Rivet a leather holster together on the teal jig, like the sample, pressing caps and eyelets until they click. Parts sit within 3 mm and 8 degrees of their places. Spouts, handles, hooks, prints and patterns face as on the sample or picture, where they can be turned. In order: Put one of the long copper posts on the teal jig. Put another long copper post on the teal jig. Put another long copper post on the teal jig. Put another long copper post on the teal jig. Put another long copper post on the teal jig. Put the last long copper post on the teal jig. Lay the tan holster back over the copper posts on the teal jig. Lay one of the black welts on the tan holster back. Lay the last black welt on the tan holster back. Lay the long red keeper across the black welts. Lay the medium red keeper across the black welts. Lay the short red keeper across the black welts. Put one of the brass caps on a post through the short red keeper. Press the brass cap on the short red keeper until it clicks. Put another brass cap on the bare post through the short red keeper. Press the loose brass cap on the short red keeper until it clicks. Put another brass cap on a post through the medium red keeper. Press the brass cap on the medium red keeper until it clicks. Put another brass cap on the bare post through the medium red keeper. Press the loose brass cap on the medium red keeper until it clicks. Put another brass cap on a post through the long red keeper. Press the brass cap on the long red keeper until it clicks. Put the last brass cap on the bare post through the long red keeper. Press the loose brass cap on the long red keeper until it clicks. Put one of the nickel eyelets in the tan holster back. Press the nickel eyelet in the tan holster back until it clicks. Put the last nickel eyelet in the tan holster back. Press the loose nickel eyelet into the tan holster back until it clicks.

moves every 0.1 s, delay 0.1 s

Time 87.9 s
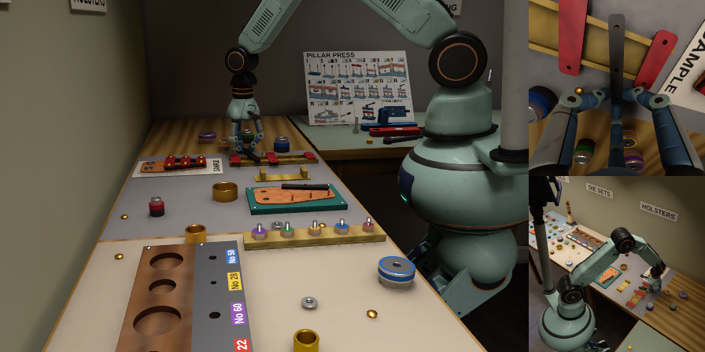C519 R482585557500600500400500508017t500482646i514509646m486507646e538461532

R504476489500496500500i498496499
R507478480500492500500
R509483471500489500500
R510489466500485500500
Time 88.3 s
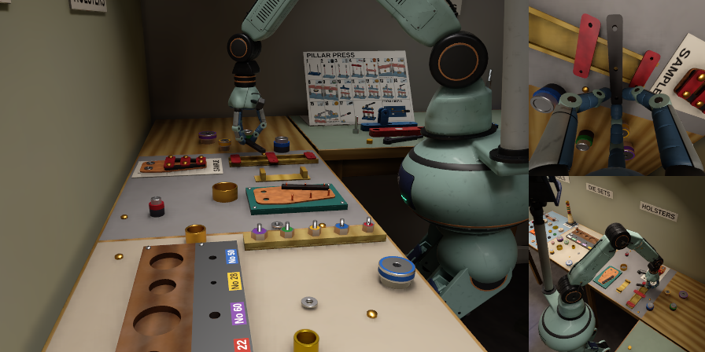C519 R485576548500600500400500497017t500482646i515508646m486507646e544453526

R511495465499483500500t500504499i496496498
R512499465499483500500
R512500464500482499500t500504498
R511500464500482499500
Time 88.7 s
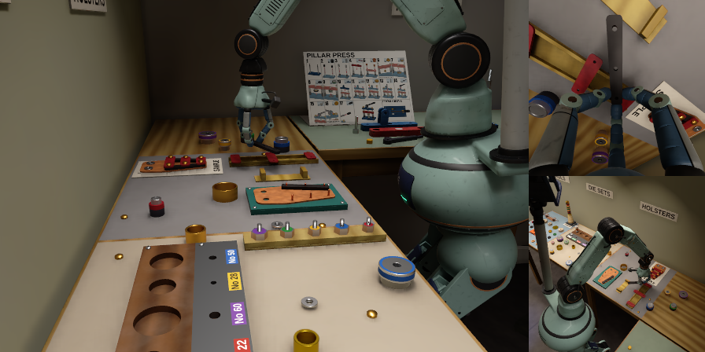C519 R490575532500600500404500471017t500483646i514508646m486507645e547448519

R511500464500482500500
R511500465500482500500
R512499464499482500500
R512500464499482500500
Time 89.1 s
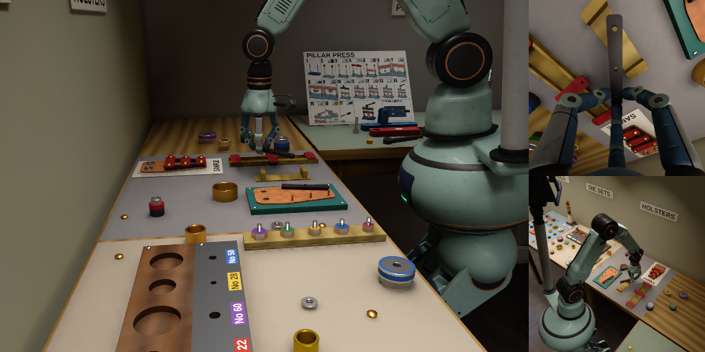C519 R495575517500600500416500446017t500483646i514508646m486507645e550445512

R511500465500482500500
R511500464500482500500
R512500464500482499500
R512500464499482499500
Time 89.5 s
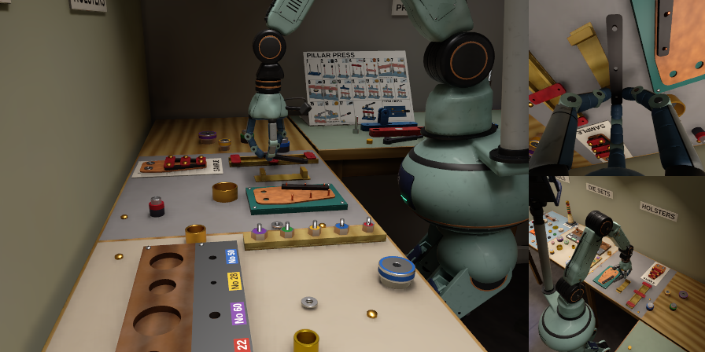C519 R501575501500600501434500425017t500483646i514508646m486507645e553443505

R511500465499482500500
R511500465500482500500
R511500465500483500500
R512501464499482500500
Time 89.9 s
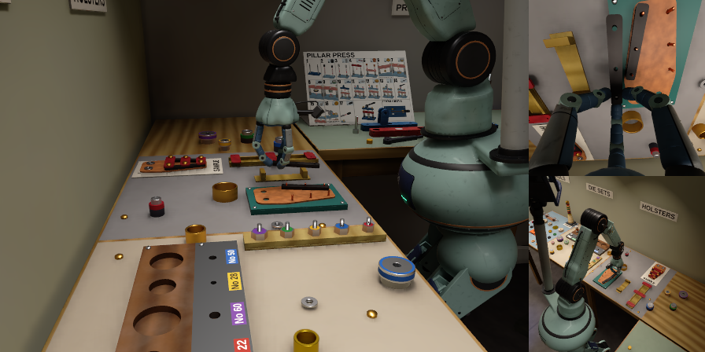C519 R506575485499600501457500410017t500483646i514508646m486507645e555441499

R512502464499483500500
R511504464500486499500
R510507467500490499500
R508511475499494500500
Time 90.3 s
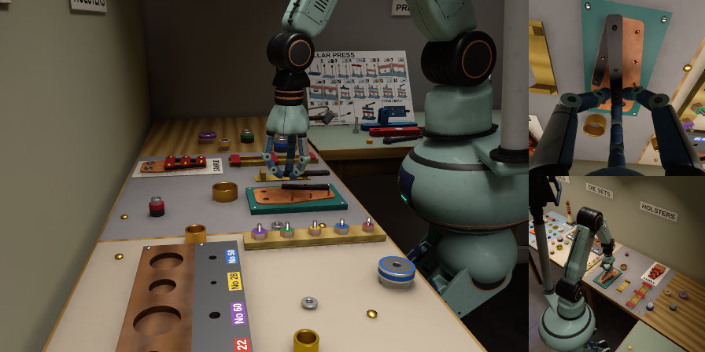C519 R511577470500600501477501403017t500483646i514508646m486507645e555442492

R506514483
R503511492
R500506498t500505498i496495497m501499500
R500503500
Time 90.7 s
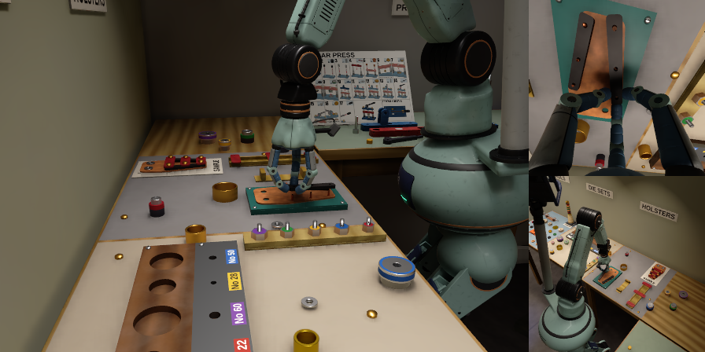C519 R513581465499600500479500402017t500483646i514508646m486507646e553445489

hold
R500500500
hold
hold
R499501500501500499500
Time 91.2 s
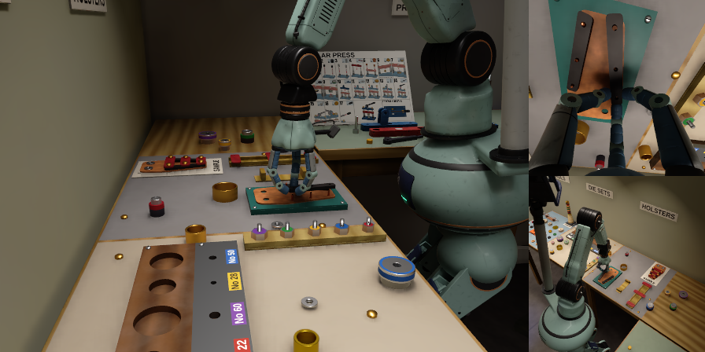C519 R513582465500600500479500402016t500483646i514508646m486507646e553445489

R499503500501501498500
R498503500501501498500
R498503500501501498500
R499503500
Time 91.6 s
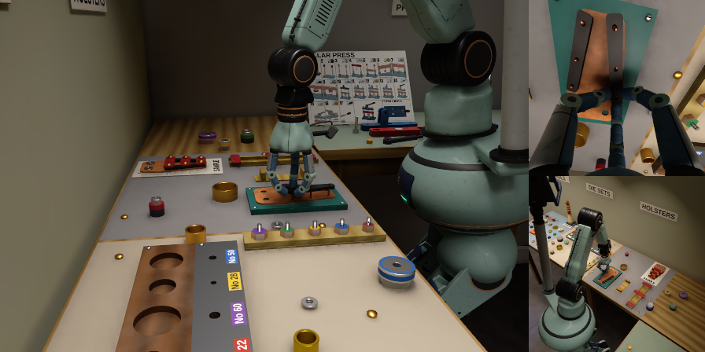C519 R512583465503600502478502402016t500483646i514508646m486507646e551447488

R500504500
R500504500
R500505500
R500506500t500503499i497497498m500499500
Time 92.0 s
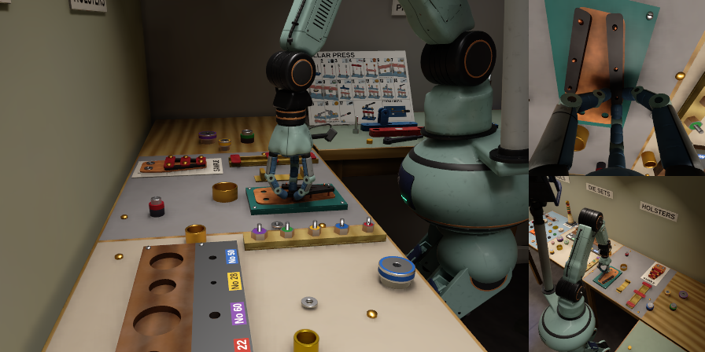C519 R512585465503600502478502402016t500483646i514508646m486507646e549448487

R500506500t500502499i498498499
Rt500501500i499499500m501500500
Rt500499500i501500500m499501500
Rt500497500i503501500m497502500
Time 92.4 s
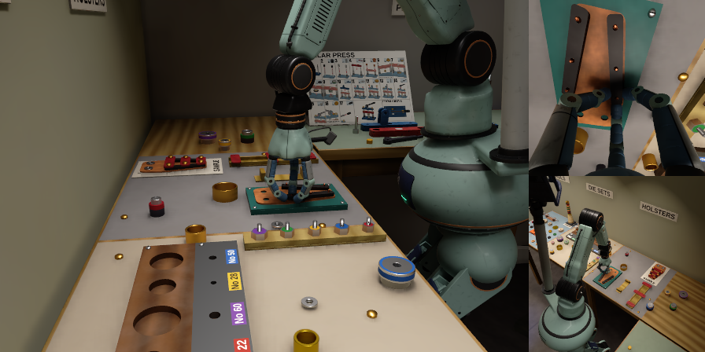C519 R512586465503600502478502403017t500482646i515508646m487507646e549448487

Rt500496500i503502500m496502501
Rt500497500m496502501
hold
Rt500498500m496503501
Rm496503501
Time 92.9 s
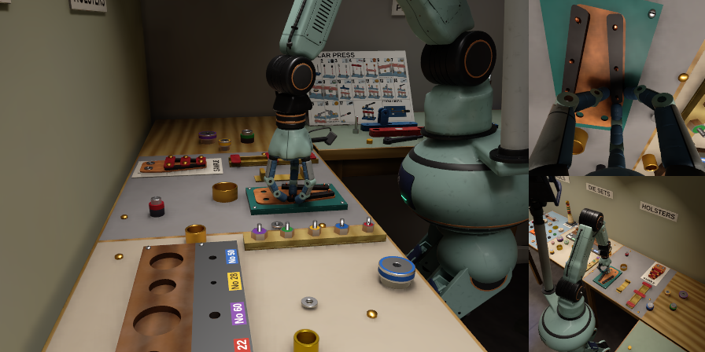C519 R512586465503600502478502402024t500478646i517510646m484509645e549449487

Rm495503502
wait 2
R500494500t500487501i512507500m482511502
R499487503t500475501i522513501m467519501
R497479514500501501500t500465500i531518500m466520499
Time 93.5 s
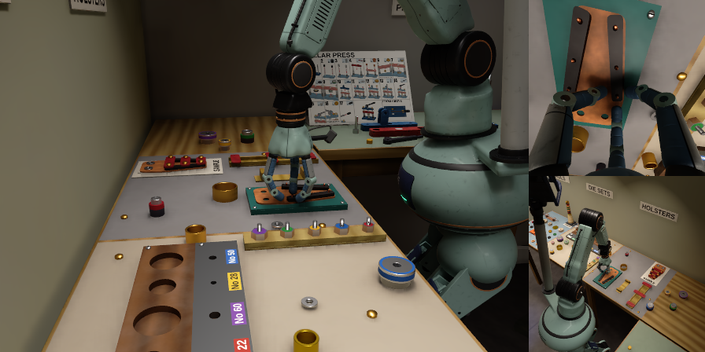C519 R512583466503600502478502402049t500467647i526515647m470517647e550447488

R495475527500502502500t500467500i531518500m472516499
R492481540499502503500m484509499
R491491548499503503500m493504500
R489496553499504504500
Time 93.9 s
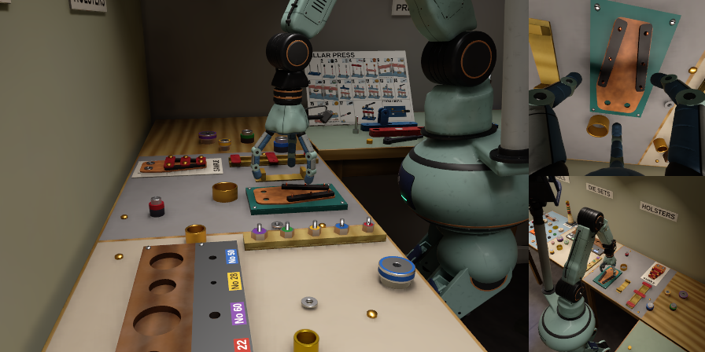C519 R508576482499600500474500403114t500435647i556532647m443533646e556441498

R489499552499504504500
R489500553500503504500
R490500552500503504500
R490500553500504504500
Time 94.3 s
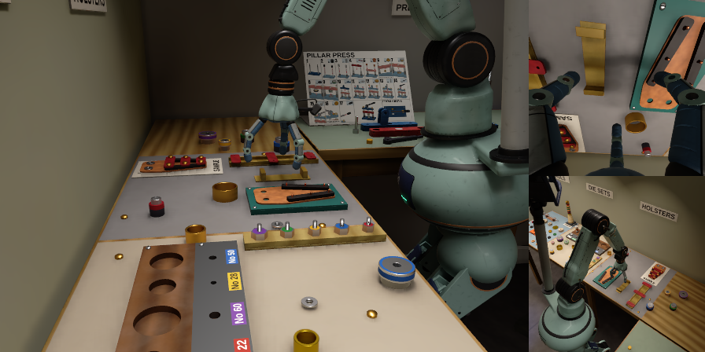C519 R503575505493600498469496405116t500434647i557533647m443533647e556440508

R489500554500504504500
R489500552500504504500
R490501552500504504500
R490506551500503504500
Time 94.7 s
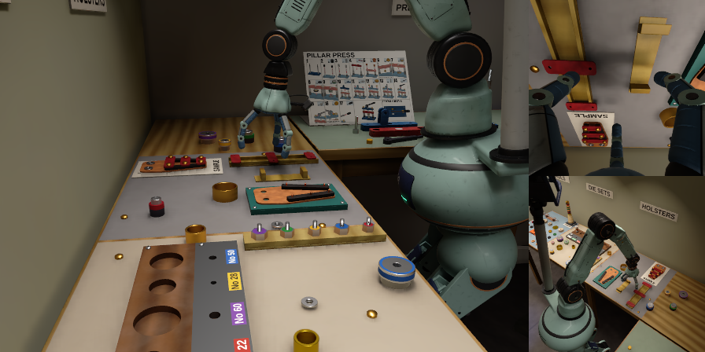C519 R498575528486599497464492407116t500434647i557533647m443533647e555442518

R491511546500503503500
R493515533500502502500
R496517517
R499512506
